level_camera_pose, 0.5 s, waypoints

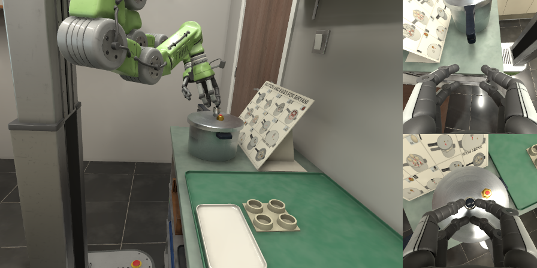R 65 212 970, 41 91 -11, -26 0 -97, 16, tips 19 -15 145, 18 17 144, -18 7 143, -18 -8 143. L -6 257 1310, 24 74 -63, -97 14 -21, 40, tips 18 28 147, 18 -28 147, -18 -28 146, -18 28 146. Base. Camera 409, 3 33 94, 99 -10 0
R516553493541591489474500403016t500500500i500500500m500500500r500500500 L499564577524574437403514479040t500500500i500500500m500500500r500500500 B500500500

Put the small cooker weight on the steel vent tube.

R510540494541591489474500403039t500489501i500511502m500520503r500482503
